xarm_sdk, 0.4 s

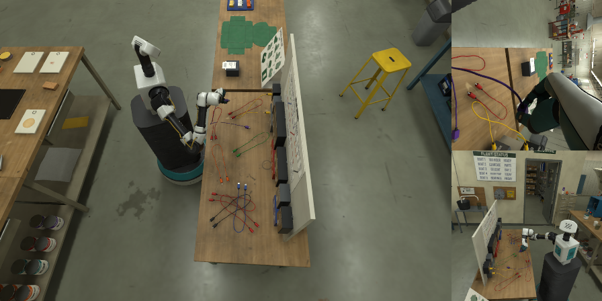R 419 -208 304, 59 4 -80, -14 99 -6, 4, tips 18 32 124, 16 57 125, 7 45 63, -10 43 56, -22 42 51. Base. Camera 172 -1221 1562, 10 46 -88, 95 -30 -5
arm.set_servo_cartesian([418.8, -207.6, 303.8, -176.0, 36.2, -169.4])
arm.set_gripper_position(36)
arm.move_thumb(17.9, 31.8, 124.0)
arm.move_index(15.9, 56.9, 125.3)
arm.move_middle(6.6, 44.8, 62.9)
arm.move_ring(-10.3, 42.6, 55.8)
arm.move_little(-21.9, 42.1, 50.6)
base.move(0.0, 0.0, 0.0)

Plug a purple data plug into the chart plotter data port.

arm.set_servo_cartesian([406.5, -196.6, 421.2, -174.4, 47.2, -164.3])
arm.set_gripper_position(0)
arm.move_thumb(21.6, 66.2, 107.4)
arm.move_index(23.4, 24.9, 107.3)
arm.move_middle(6.5, 44.8, 62.9)
arm.move_ring(-10.5, 42.8, 55.7)
arm.move_little(-21.2, 41.3, 51.2)
base.move(0.1, -0.1, 0.0)
